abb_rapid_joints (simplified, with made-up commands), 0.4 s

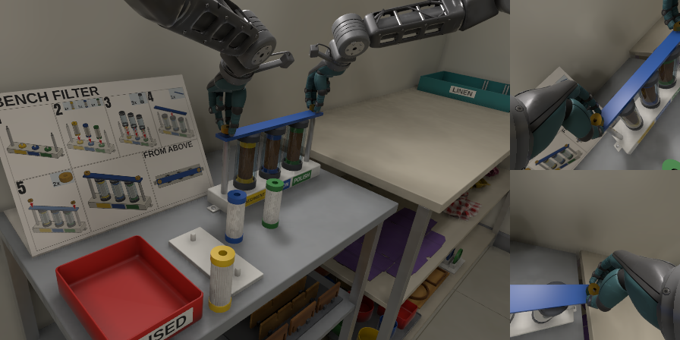R joints -25 34 -40 115 -32 -71 92, 260 -216 200, 0 -1 -100, 84 -53 1, 22, tips 15 28 124, 23 64 124, 6 65 125, -10 43 56. L joints 2 43 -71 113 -21 -53 70, 260 93 201, -1 -1 -100, -95 32 0, 21, tips 14 -27 124, 24 -63 125, 6 -65 125, -10 -43 56. Torso joints 713. Base. Camera -325 630 487, 61 -66 -44, -70 -71 9
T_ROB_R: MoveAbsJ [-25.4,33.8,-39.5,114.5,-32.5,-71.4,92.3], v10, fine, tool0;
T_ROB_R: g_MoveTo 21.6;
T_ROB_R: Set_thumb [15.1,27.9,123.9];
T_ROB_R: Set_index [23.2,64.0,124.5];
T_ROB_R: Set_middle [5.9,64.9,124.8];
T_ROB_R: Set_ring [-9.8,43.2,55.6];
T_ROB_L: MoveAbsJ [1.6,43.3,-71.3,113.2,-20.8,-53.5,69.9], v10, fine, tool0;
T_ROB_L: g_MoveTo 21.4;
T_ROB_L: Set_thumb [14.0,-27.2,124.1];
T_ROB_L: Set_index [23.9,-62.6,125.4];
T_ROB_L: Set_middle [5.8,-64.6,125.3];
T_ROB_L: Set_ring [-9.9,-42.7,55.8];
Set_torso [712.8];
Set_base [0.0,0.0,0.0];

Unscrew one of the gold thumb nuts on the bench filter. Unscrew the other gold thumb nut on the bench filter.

T_ROB_R: MoveAbsJ [-14.5,57.5,-51.8,115.8,-18.8,-36.8,65.9], v300, fine, tool0;
T_ROB_R: g_MoveTo 6.1;
T_ROB_R: Set_thumb [17.5,52.6,115.9];
T_ROB_R: Set_index [22.1,55.8,122.4];
T_ROB_R: Set_middle [5.9,54.9,120.8];
T_ROB_R: Set_ring [-9.8,43.2,55.7];
T_ROB_L: MoveAbsJ [-9.1,23.6,-60.5,106.2,-33.5,-86.7,101.0], v200, fine, tool0;
T_ROB_L: g_MoveTo 7.0;
T_ROB_L: Set_thumb [16.3,-34.2,123.1];
T_ROB_L: Set_index [23.0,-59.5,124.4];
T_ROB_L: Set_middle [6.2,-60.7,124.4];
T_ROB_L: Set_ring [-9.9,-42.8,55.8];
